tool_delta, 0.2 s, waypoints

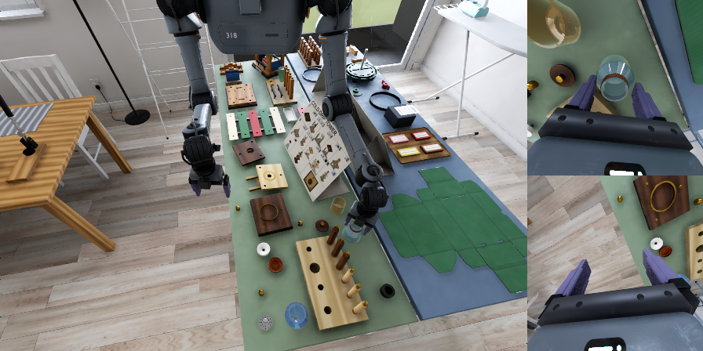R -198 686 481, 0 100 0, 100 0 -8, 94. L 338 891 445, 0 100 0, 83 0 -56, 64. Base. Camera 974, -3 78 62, 100 3 0

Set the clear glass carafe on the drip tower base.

R500500500 L500500500500500500460 B500500500
